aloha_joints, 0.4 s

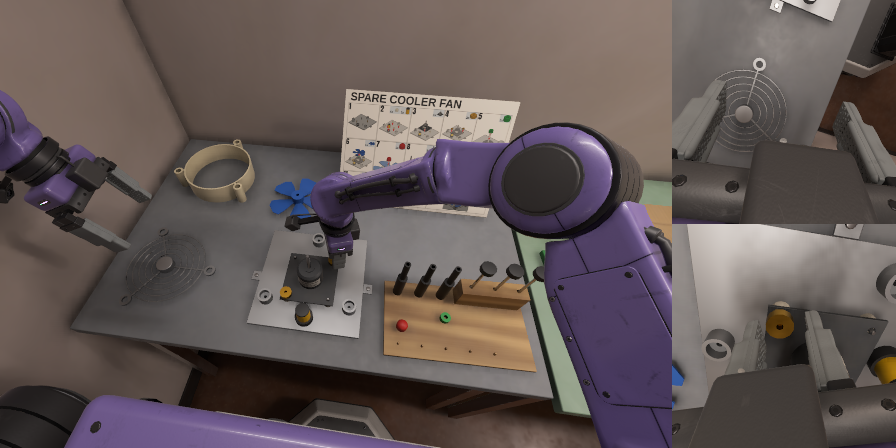R joints 115 -14 38 79 -27 -55 146, 476 57 66, 0 0 -100, -95 -33 0, 36. L joints 149 103 50 116 -27 -127 -13, 382 396 273, 6 -37 -93, -99 -17 1, 94. Torso joints 775. Base. Head 8 54. Camera 123 11 681, 58 8 -81, 13 -99 0
[2.605, 1.804, 0.881, 2.023, -0.477, -2.210, -0.226, 1.00, 2.011, -0.238, 0.669, 1.387, -0.472, -0.953, 2.549, 0.39, 0.775, 0.000, 0.000, 0.000, 0.134, 0.942]

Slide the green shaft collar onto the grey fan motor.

[2.605, 1.803, 0.880, 2.022, -0.477, -2.210, -0.226, 1.00, 2.188, 0.034, 0.691, 1.823, -0.693, -0.857, 2.253, 0.39, 0.775, 0.000, 0.000, 0.000, 0.134, 0.942]
